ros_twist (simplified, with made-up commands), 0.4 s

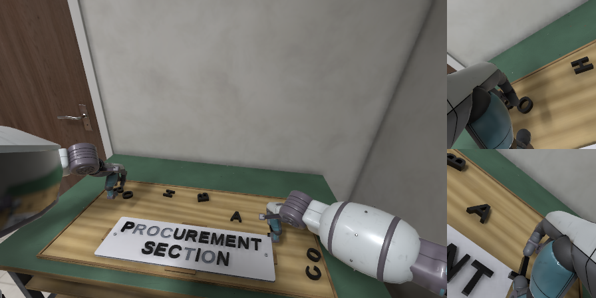R 582 -431 55, 0 -1 -100, 100 -4 0, 24, tips 24 28 133, 25 88 135, 9 55 79. L 723 205 116, 0 0 -100, -100 -1 0, 28, tips 24 -24 134, 25 -92 136, 9 -54 93. Base. Camera 28 -204 689, 89 -4 -46, -2 -100 5

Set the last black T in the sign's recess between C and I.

right_twist: {linear: {x: -0.039, y: 0.149, z: 0.006}, angular: {x: 0.01, y: -0.01, z: 1.43}}
right_gripper: {position: 0.008}
right_thumb: {thumb_x: 0.000, thumb_y: 0.000, thumb_z: 0.000}
right_index: {index_x: 0.000, index_y: 0.000, index_z: 0.000}
right_middle: {middle_x: 0.000, middle_y: 0.000, middle_z: 0.000}
left_twist: {linear: {x: 0.000, y: 0.000, z: 0.000}, angular: {x: 0.00, y: 0.00, z: 0.00}}
left_gripper: {position: 0.029}
left_thumb: {thumb_x: 0.000, thumb_y: 0.000, thumb_z: 0.000}
left_index: {index_x: 0.000, index_y: 0.000, index_z: 0.000}
left_middle: {middle_x: 0.000, middle_y: 0.000, middle_z: 0.000}
cmd_vel: {linear: {x: 0.000, y: 0.000}, angular: {z: 0.000}}
